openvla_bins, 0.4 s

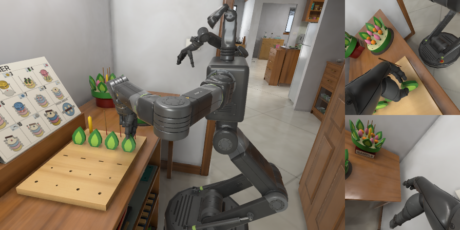R 87 -340 1442, -6 91 40, -81 -28 51, 96, tips 15 -12 123, 21 106 124, 4 106 125, -13 107 122, -28 104 102. L -179 83 893, -10 99 13, -15 12 -98, 20, tips 15 -29 125, 23 -64 125, 6 -64 125, -10 -40 66, -21 -39 59. Base. Camera 536, 5 -91 -40

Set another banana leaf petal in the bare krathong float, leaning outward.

128 128 128 128 128 128 255 128 128 128 128 128 128 128 128 128 128 128 128 128 128 128 127 137 129 128 128 128 15 128 121 128 128 134 128 128 133 128 128 128 128 128 128 128 128 128 128
